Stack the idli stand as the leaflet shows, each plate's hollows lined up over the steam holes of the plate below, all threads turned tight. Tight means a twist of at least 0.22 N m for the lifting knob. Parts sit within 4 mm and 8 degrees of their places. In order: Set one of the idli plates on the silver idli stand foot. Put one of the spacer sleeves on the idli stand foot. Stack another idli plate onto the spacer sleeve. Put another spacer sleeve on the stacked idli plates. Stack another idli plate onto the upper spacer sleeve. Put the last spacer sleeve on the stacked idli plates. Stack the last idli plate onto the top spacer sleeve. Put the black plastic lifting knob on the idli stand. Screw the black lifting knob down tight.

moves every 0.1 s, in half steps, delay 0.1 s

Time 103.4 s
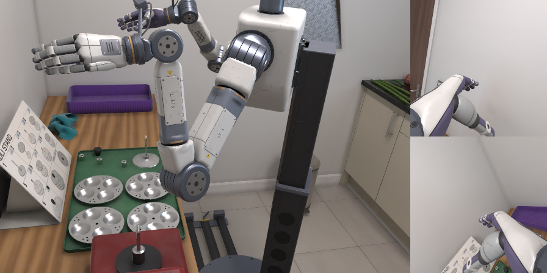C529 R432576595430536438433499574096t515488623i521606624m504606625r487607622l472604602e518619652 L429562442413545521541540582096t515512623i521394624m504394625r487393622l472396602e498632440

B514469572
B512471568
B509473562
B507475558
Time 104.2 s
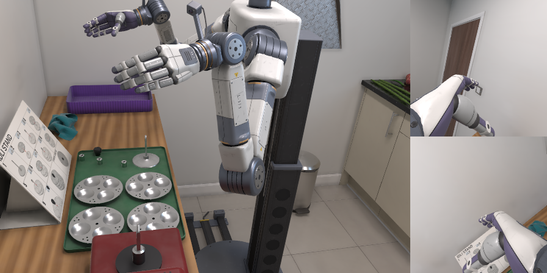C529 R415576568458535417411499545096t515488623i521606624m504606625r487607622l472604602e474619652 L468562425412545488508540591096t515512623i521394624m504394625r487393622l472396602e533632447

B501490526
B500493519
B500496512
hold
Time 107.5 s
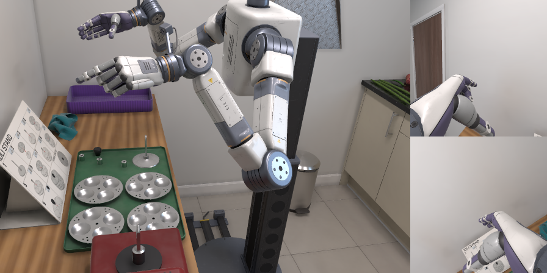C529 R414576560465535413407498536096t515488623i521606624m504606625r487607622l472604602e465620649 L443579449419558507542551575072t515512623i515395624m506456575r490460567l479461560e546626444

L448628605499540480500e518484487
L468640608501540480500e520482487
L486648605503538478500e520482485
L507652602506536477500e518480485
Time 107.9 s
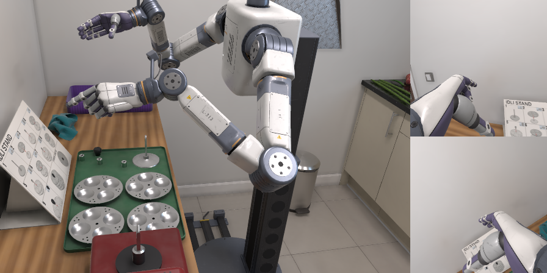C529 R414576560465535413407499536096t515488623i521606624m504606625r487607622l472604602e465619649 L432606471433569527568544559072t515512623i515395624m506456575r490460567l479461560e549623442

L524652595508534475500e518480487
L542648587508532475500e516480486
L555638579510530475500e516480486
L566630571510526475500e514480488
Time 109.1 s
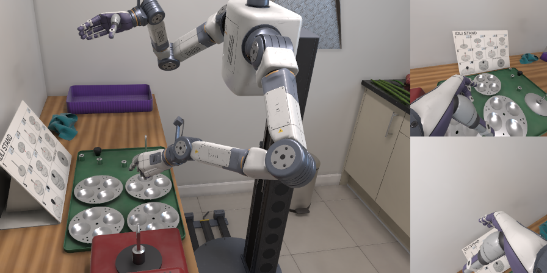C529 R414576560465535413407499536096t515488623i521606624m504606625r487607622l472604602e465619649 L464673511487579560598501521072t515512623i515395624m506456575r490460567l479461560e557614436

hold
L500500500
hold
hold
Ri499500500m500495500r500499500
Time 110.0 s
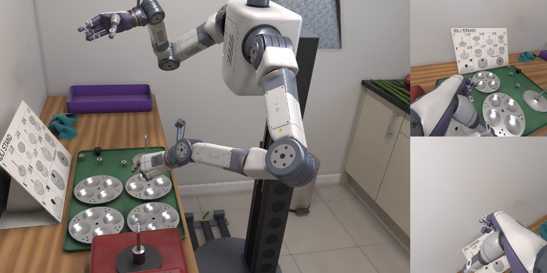C529 R414576560465535413407499536082t515488623i517605624m505565614r488573619l474585609e465619649 L465674511488579560598500520072t515512623i515395624m506456575r490460567l479461560e557614436

Rm501488470r502480458l502468454
Rm500499488r501497482l501493467
Rm500499496l501501490
Rr500500495l501500496
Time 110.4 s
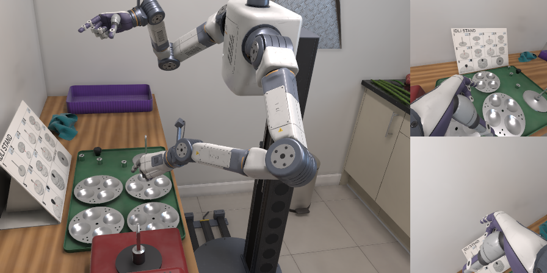C529 R414576560465535413407499536072t515488623i515605624m506544576r490540571l478539562e465619649 L465674511488579560598500520072t515512623i515395624m506456575r490460567l479461560e557614436

R500502500
R498516498504498501500r500500498
R499544496510496500500r500500499
R499580494516492498500
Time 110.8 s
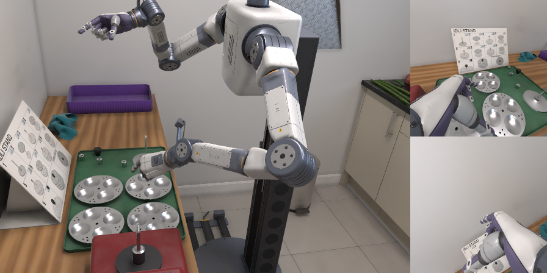C529 R414578559466537413407498536072t515488623i515605624m506543574r490540567l479539560e466620650 L465674511488579560598500520072t515512623i515395624m506456575r490460567l479461560e557614436

R503618492523486497500
R511650494529482496500
R527678496533476497500
R546696501533472497500
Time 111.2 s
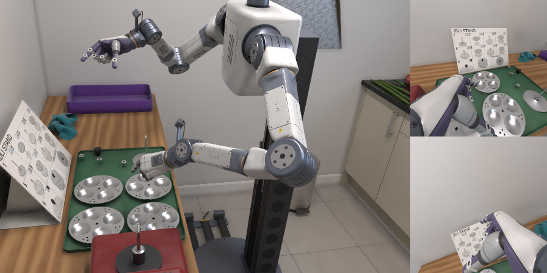C529 R416605558476553418403494525072t515488623i515605624m506543574r490540566l479539560e475625656 L465674511488579560598500520072t515512623i515395624m506456575r490460567l479461560e557614436

R568700508533470495500
R586696517531468495500
R600682523527466494500e581508551
R605658526523468493500e572502543
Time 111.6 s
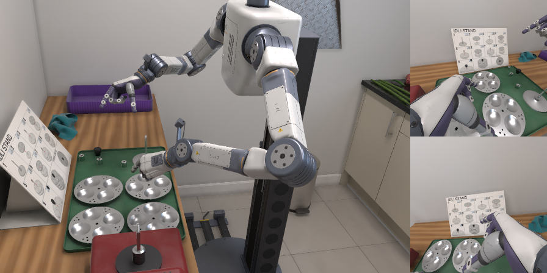C529 R434651561498572431400495498072t515488623i515605624m506543574r490540566l479539560e496631670 L465674511488579560598500520072t515512623i515395624m506456575r490460567l479461560e557614436

R599626525517472494500e559498535
R582594522513478496500
R558562517509484495500
R527528508
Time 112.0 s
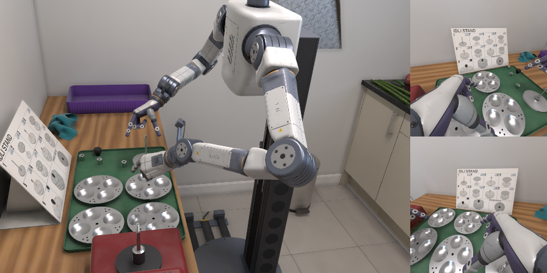C529 R451672565510578439402499482072t515488623i515605624m506543574r490540566l479539560e505630675 L465674511488579560598500520072t515512623i515395624m506456575r490460567l479461560e557614436

R508508501
hold
hold
hold
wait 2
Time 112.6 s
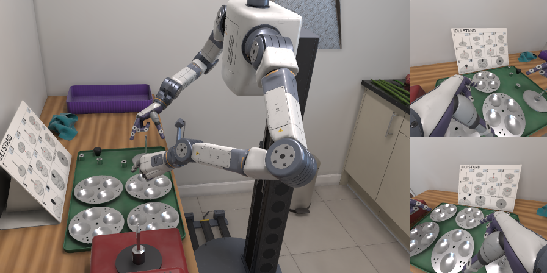C529 R453674566512579440402500480072t515488623i515605624m506543574r490540566l479539560e506630676 L465674511488579560598500520072t515512623i515395624m506456575r490460567l479461560e557614436

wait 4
R499512496504496503500t500503501i500498501 L499510506496498499500t500497501i500502501
R497524491510494503500 L500524510490494499500
R492540485516490504500 L502542516484490496500
R491554476519488507500 L503554521479488493500
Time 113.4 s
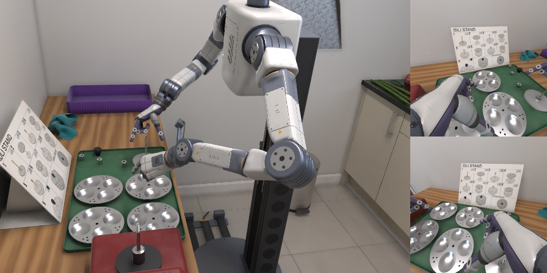C529 R453676565513581442402500478069t515490624i515604624m506543574r490540566l479539560e505630674 L465676512487581558598500522069t515510624i515396624m506456575r490460567l479461560e557617438

R488568472525484508500 L502566527475484492500
R488574470529484508500 L501576531473482492500
R490574474525486508500 L502576527477484492500e496564570
R492568483517490507500 L503568519481490493500
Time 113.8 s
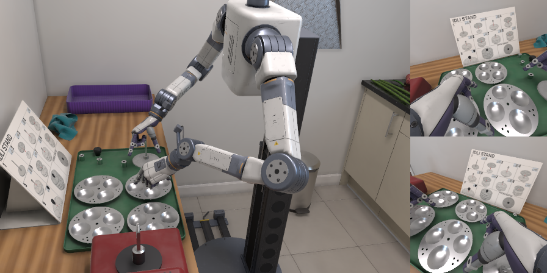C529 R451690560514590458405500468068t515491624i515603624m506543574r490540566l479539560e499636665 L465690516486590542595500532068t515509624i515397624m506456575r490460567l479461560e558632451

R495554491510494503500 L501554508488494496500
R499538496 L501538504
R500520500 L500518500
L500506500
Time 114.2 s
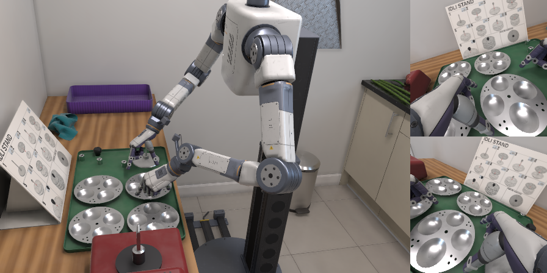C529 R450702558513593467407500463068t515491624i515603624m506543574r490540566l479539560e498639659 L465702519487593533593500537068t515509624i515397624m506456575r490460567l479461560e558639459

hold
hold
hold
R501512494t500503501i500497501l500500499 L500514500t500497501i500503501m500500499
R501526490t500508502i500492502m500500498r500500498l500500498 L498528502t500492502i500508502m500500497r500500498l500499498
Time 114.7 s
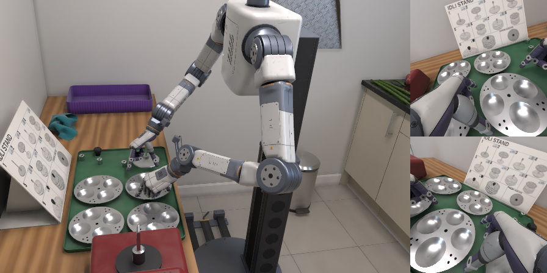C529 R450703558513593467407500463068t515491624i515603625m506543574r490540566l479539560e499640658 L465702519487593533593500537068t515509624i515397625m506456575r490460567l479461560e558639460

R503536490t499500500i500499500m501500500r500501500l500501500 L498536502t499500500i500501500m500501500r500500499l500499500
R501536496t500498499m500500501 L498534500t500502499m500500501
R500528498t500496499m500500501r500500501l500500501 L500528500t500504499l500500501
R500518500 L500518500
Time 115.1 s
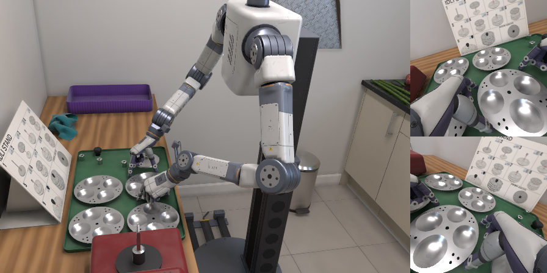C529 R450709557513593467407500463064t515493625i515600625m507543574r490540566l479539559e500642655 L465709519487593533593500537063t515507625i515400625m506457574r490460566l479461559e558641462

R500508500 L500508500
hold
R500504500t499500500
Lt499500500
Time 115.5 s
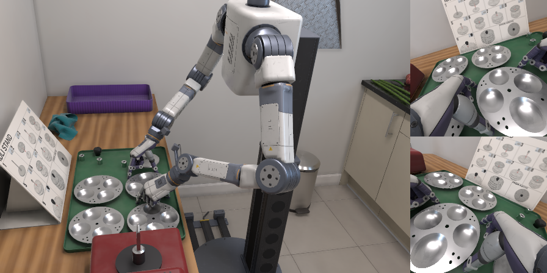C529 R450711557513593467407500463067t516491624i515602625m506543574r490540566l478539560e500642654 L465711519487593533593500537067t516509624i515398625m506456575r490460566l478461560e558642463

Rt499499500i500501500 Lt499501500i499499500
R502500500i500502500 L502500502
R505496497 L501496504
R505494493e496500499 L499494508i500499500
R506496489 L496496512
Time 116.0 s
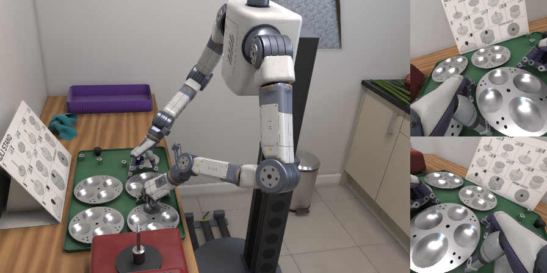C529 R451710556513593467407500463068t515491624i515603625m506543574r490540566l478539560e500642654 L465710519487593533593500537068t515509624i515397625m506456575r490460566l478461560e558642463

R504498488i500501500 L494498511
R506500489 L494500511
R503500492 L497500508t501500500
Rt502501500
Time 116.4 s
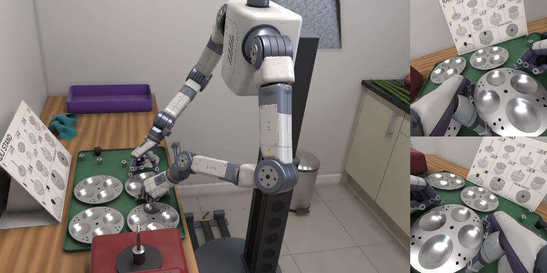C529 R451710554513593467407500463069t513490623i515604624m506543574r490540566l478539560e500643653 L464710521487593533593500537068t513510623i514397625m506456575r490460566l478461560e557643465

Rt503501501 Lt503499501
Rt503507502i501493502r500500499 Lt503493502i501504501m500500499
Rt502511503i500489503m500500497r500500497l501500497 Lt502488503i501509503m500500497r500499498l500500498
Rt503512503i501488503 Lt502487503r500500497l501500497
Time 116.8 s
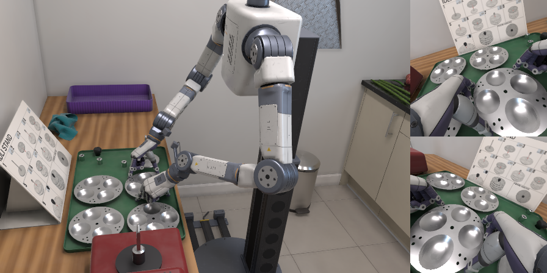C529 R451710554513593467407500463068t512491624i514603625m506543574r490540566l478539560e500643653 L464710521487594533593500537068t513510623i514399625m506456574r490460566l478461560e557643465

Rt503511503m500500497r500500497 Lm500500497
Rm500500497r500500497l501501497 Lt504491503i501507502m500500497r500500497l501499497
Rm500500497r500500497 Lt506493502m500500497r500500497
Rm500500497r500500497
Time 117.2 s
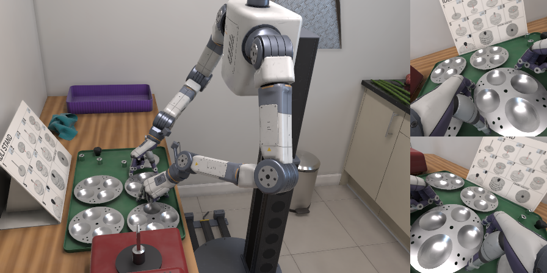C529 R451710555513594467407500464062t511494625i514598626m506544570r490540562l479540556e500643653 L464710521487594533593500537061t510505625i513400625m506456570r490460562l479460556e557643465

Rm500500497r500500497l500500498 Lm500500497r500500497l500500498
hold
R503492494m500500497r500501497l500500498 L499492506
R503480494 L499480506m500500497r500499498l500499498e495496491
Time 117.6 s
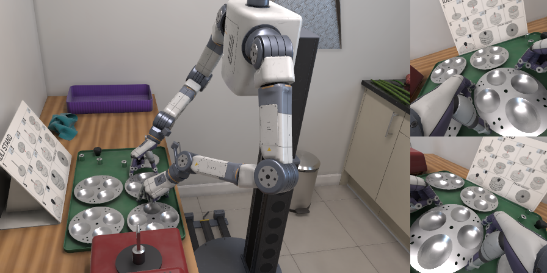C529 R451710555513594467407500464061t511495625i514598626m506544567r490540559l479540553e500643653 L464710521487594533593500537061t511505625i513402626m506456567r490460559l479460554e557643465

R498466498m500500497l500501498 L492466511e490494488
R491454505 L483454518502502500500
R479446519498504500500t505507502m500501498r499501499 L467446529502506500500m500499498r499499499l500499498
R465446533498506500500 L451446543500508500500
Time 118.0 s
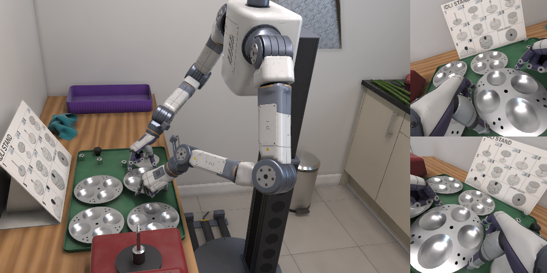C529 R449703556513594467407500464061t511495625i513598626m506544564r491541557l479541551e498641656 L462703522487594533593500536061t511505625i513402626m506456564r490459557l478459552e555642463

R451446543500508500500 L437446553500510500500
R447446547498508500500m500501500r500502499l500501499 L431446556502510500500r500498499
R446446549498508500500 L431446556502510500500
R448446549498508500500 L433444559502510500500e418506532
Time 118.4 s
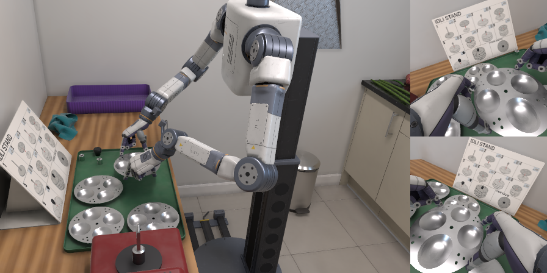C529 R439692566511594466405500470061t511495625i513598626m506545563r490542556l478541551e495635663 L450692532489594534595500530061t511505625i513402626m506455563r490458556l478458551e543644466

R448446547498508500500 L435444557502510500500e416500532
R449446545498508500500 L435448555502510500500e420496535
R453450542500508500500 L439452554500508500500e428496538
R460458535500506500500 L448458547500508500500
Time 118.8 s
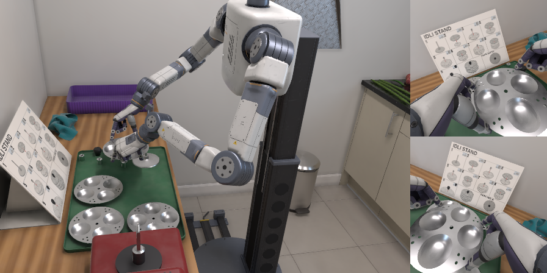C529 R428682577509593465403500476062t511495625i513598626m506545563r490543556l478542550e491627670 L437682542491594534597500524061t511505625i513402626m506455563r490457556l478458550e528644473

R470468526498504502500 L462466537502506500500
R480476515498504502500 L473476528502504500500
R489484506 L485484520
hold
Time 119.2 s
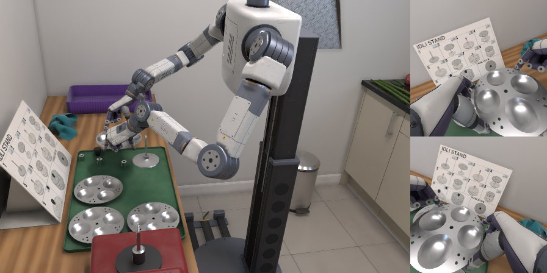C529 R422676583507594465402500480062t511495625i513598626m506545563r490543556l478542550e489622674 L430676548493594534598500521061t511505625i513402626m506455563r490457556l478458550e518643478

L497496508502502500500
hold
hold
hold
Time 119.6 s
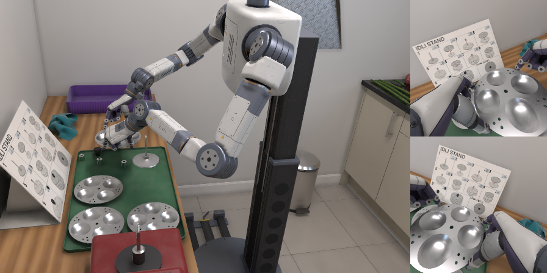C529 R422676584507594465402500480061t511496625i513598626m506545563r490543556l478542550e489621675 L429676548493594535598500521061t511505625i513402626m506455563r490457556l478458550e516643479

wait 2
R512498500e501492508 L510498516
R523498509 L520498525
R535498521 L535498536
R546498531 L544498545
R553498538 L553498552
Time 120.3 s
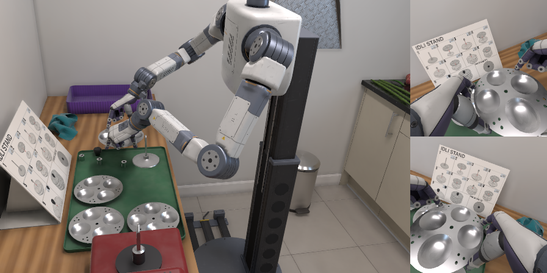C529 R425676587507594466402499480061t511495625i513598626m506545563r490543556l478542550e491619678 L433676551493594535598500521061t511505625i513402626m506455563r490457556l478458550e518644480

R557498541 L556498555500500500500e520516525
R559498541 L556498555e520516527
R557500541498498500500 L554500555e520516529
R550502534 L549502548e520514527
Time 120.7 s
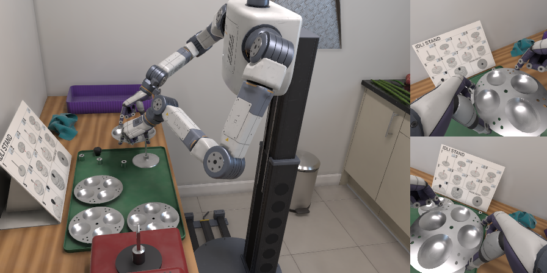C529 R436675596506594466402499480061t511495625i513598626m506545563r490543556l478542550e499612687 L444675560492594534598500521061t511505625i513402626m506455563r490457556l478458550e523647485

R541504526 L538504540
R528512514 L526512528
R516520504 L515520518
R508524499 L506522511
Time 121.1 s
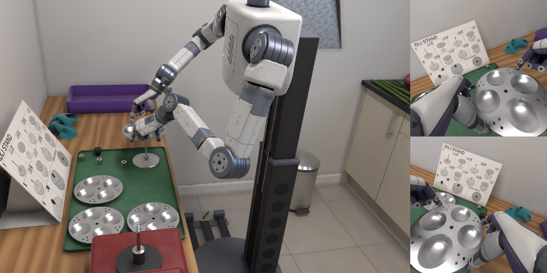C529 R444677603507594465402499479061t511495625i513598626m506545563r490543556l478542550e505605693 L452677567492594534598501521061t511505624i513402626m506455563r490457556l478458550e527650489

R503520496 L503520509
R503512494 L501512508
hold
hold
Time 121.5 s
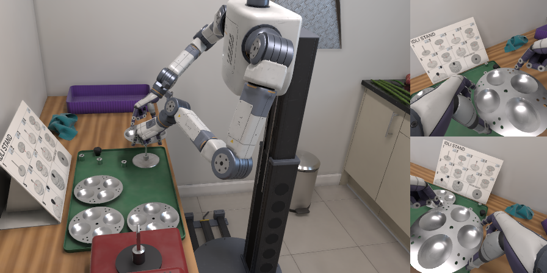C529 R445681603507594465402499479061t511496625i513598626m506545563r490543556l478542550e506607692 L453681568492594534598500521061t511505625i513402626m506455563r490457556l478458550e529650489

hold
hold
R501504492 L499504506
R501508492 L499508506
R501510492 L501510506
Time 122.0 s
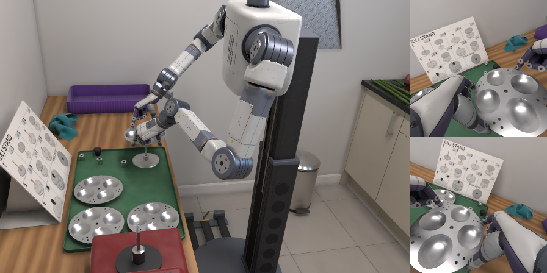C529 R445682603507594465402500479061t511495625i513598626m506545563r490543556l478542550e506608692 L452682568492594534598500521061t511505625i513402626m506455563r490457556l478458550e529650489

R503508492 L501508506
R503508492 L501508506
R503508492 L501506506
L501504506
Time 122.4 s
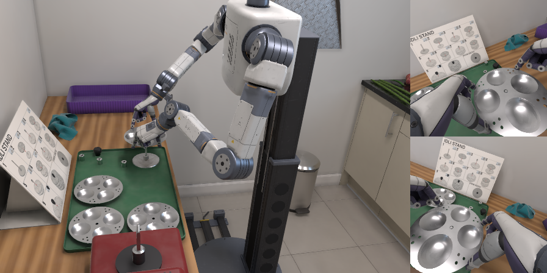C529 R445684603507594465402499479061t511495625i513598626m506545563r490543556l478542550e506609691 L452684568492594534598500521061t511505625i513402626m506455563r490457556l478458550e529650489

hold
hold
hold
R503512494 L501512506
R503528494 L501526506
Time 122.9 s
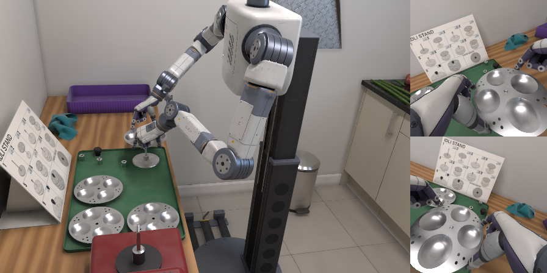C529 R445684603507594465402499479061t511495625i513598626m506545563r490543556l478542550e506609691 L452684568492594534598500521061t511505625i513402626m506455563r490457556l478458550e529651489

R503544492 L501542506e504502503
R503554494 L501552508e505502505
R503560492 L501560506e507504507
R503558494 L503558507e509504509
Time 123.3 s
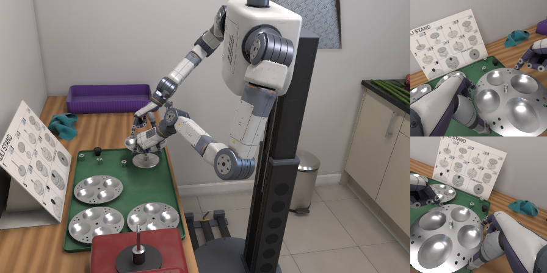C529 R445693603507594465402500479061t511496625i513598626m506545563r490543556l478542550e507614689 L452693568492594534598500521061t511505625i513402626m506455563r490457556l478458550e531651489

R503554494 L501552506e506504511
R503546494 L501546508e504504511
R503534492 L501534508e502502510
R501522492 L501522508e501502508
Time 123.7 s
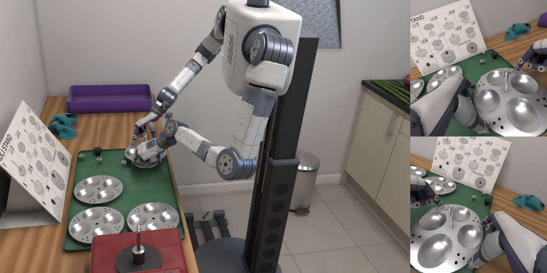C529 R445705603507594465402500479061t512496625i513598626m506545563r490543556l478542550e509621684 L453705568492594534598500521061t511505625i513402626m506455563r490457556l478458550e532652491

R501510492
L501502506
R503500494
hold
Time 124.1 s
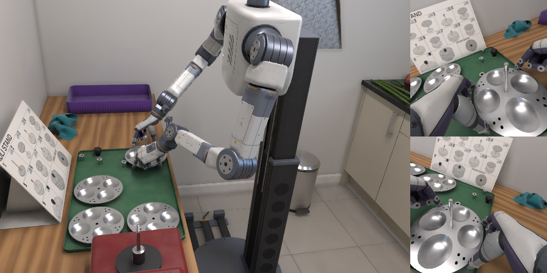C529 R445707603507593465402499479061t511495625i513598626m506545563r490543556l478542550e509622684 L453707568492594534598500521061t511505625i513402626m506455563r490457556l478458550e532652491

Rt503505501i501495501 Lt504495501i501504501
R500500502t501502500i500498500 L502500498t501498500i500501500
R499500510t500499500i500501500 L505500491t500501500i500499500
R496500516t500497499i500504499 L506498485t500504500i500496499
R495496519t500496499i500505499 L505496481t499506499
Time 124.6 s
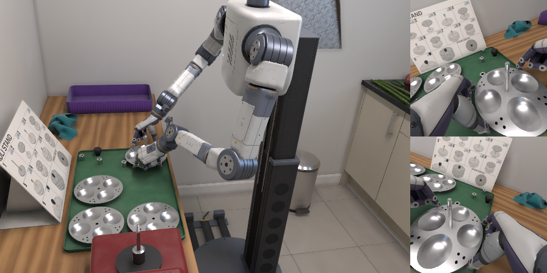C529 R445707604507593465402499479060t512496625i513597626m506545563r490543556l478542550e509621684 L453707567492593535598500521059t512504625i513404626m506455563r490457556l478458550e533652490

R495486518t502496499i501505499m500499505r500499502l500499501 L503486482t501506499i501494498m500501504r500500503l500501501
R498474514t503496499m500498507r500498506l501498505 L502476484t503504499i502495499m500502507r500501504l501502505
R499470510t503496499i502504499m500498507r500498504l500498504 L501472490m500502508r500504505l500502504
R499474508t502497499m500500506r500497504l501498506 L501474492i501495499m500500506r500502506l501502506
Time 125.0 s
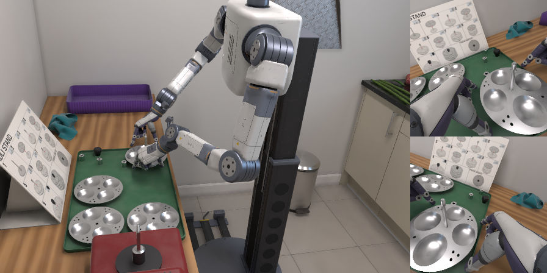C529 R444704607507593465402499479067t513491624i514602625m506544567r490542558l478541552e508618687 L454704564492593535598500521067t512511623i514400625m506456566r490457558l478459552e534651487

R499486504i501503499m500500505r500498504 L501484496t501501500m500499504r500500504
R500494502l501500504 Lm500499503r500499504l501501504
Rt500499500l500500502 L500500500m500500502r500500502
Rr500500502
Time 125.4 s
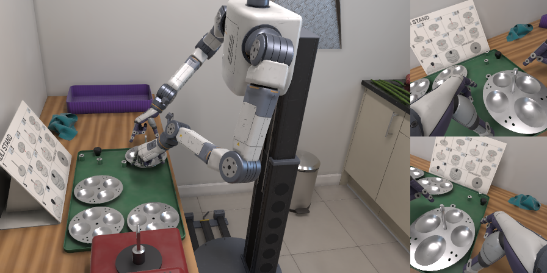C529 R444701608507593465402499479070t515488623i515604624m506543574r490539563l479539558e508615688 L454700563493593535598500521071t515512623i515395624m506456573r490459564l479461558e534651486

Rr500501501l500500501 Lr500501501
Rr500501501
Rr500501501
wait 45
L496500501500504500500t500492501i500513501
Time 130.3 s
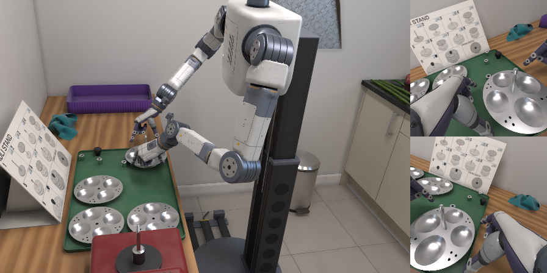C529 R444700609507593465402499479071t515488623i515603624m506543574r490540566l479539559e508615688 L454700563493593535598500521071t515512623i515395624m506456574r490460566l479461559e534651486

L490500502500510500500t500489501i500517501
L484498502500516500500t500487501i500515501
L479498503500522500500t500488500i500513500e459482476
L473498506500530500500t500488500i500513500
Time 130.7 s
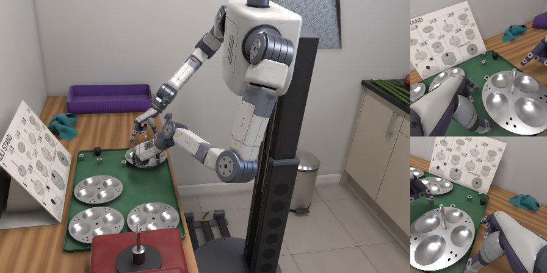C529 R444700609507593465402499479071t515488623i515603624m506543574r490540566l479539559e508615688 L452700563495594535599500513051t515500624i515412625m506456574r490460566l479461559e532650484

L469500507500534500500t500487500i500512500
L467498507500536498500t500488500i500505500
L467496507500536498500t500489500i500505500
L467496507502536500500t500501500i500502500
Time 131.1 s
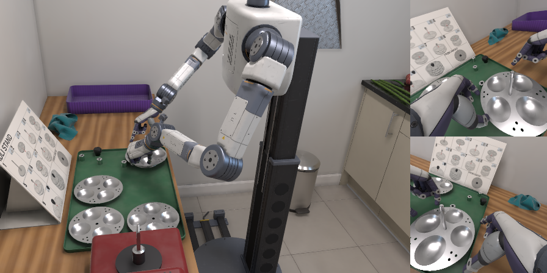C529 R444700609507593465402499479071t515488623i515603624m506543574r490540566l479539559e508615688 L446700565504594535599500488030t515485624i515424625m506457574r490460566l479461559e520644479

L469498507502536500500t501498499i501508499m500500498r500500498l500499499
L467498507500536500500t500497500i500502500m500500501r500500501l500500501
L467498507500534500500t500495500m500500501r500500501l500500501
L469498507500534500500t500496501r500500501
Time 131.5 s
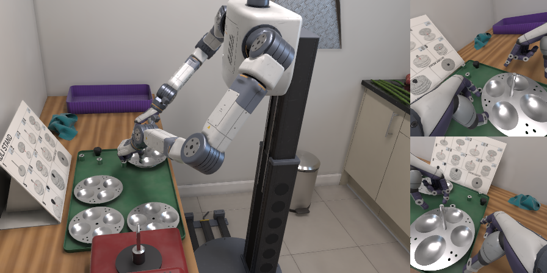C529 R444700608507593465402499479071t515488623i515603624m506543574r490540566l479539559e508615688 L439700566513594533593500463024t515482624i515428625m506457573r490460566l479461559e506636477

L469498507500536498500t500498500i500504500m500499500
L469496507500536498500t499500500i500500501e430442520
L467496507500534500500t500499500i500501500e443456530
L467498507500534500500i500499500e462478539
